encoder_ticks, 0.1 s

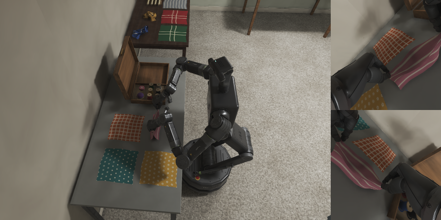R joints 74 41 -82 121 42 -79 70, 453 -94 915, 1 1 -100, 98 19 1, 0, tips 15 38 125, 16 52 126, 6 45 63, -10 43 56, -22 42 51. L joints 46 30 -47 118 30 -94 45, 466 106 911, 0 0 -100, -98 19 0, 0, tips 15 -40 125, 16 -54 126, 6 -45 63, -10 -43 56, -22 -42 51. Torso joints 293. Base. Camera 285 1045 2336, 6 -62 -78, -100 -7 -2
2895,2512,1115,3421,2520,1146,2843,0,15,38,125,16,52,126,6,45,63,-10,43,56,-22,42,51,2571,2395,1517,3390,2389,982,2560,0,15,-40,125,16,-54,126,6,-45,63,-10,-43,56,-22,-42,51,293,0,0,2048

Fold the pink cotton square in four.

2911,2503,1128,3401,2539,1146,2826,0,18,64,115,21,28,115,6,44,63,-10,43,56,-22,42,51,2590,2396,1528,3381,2404,982,2545,0,17,-63,116,21,-29,115,6,-45,63,-10,-43,56,-21,-41,52,293,0,0,2048
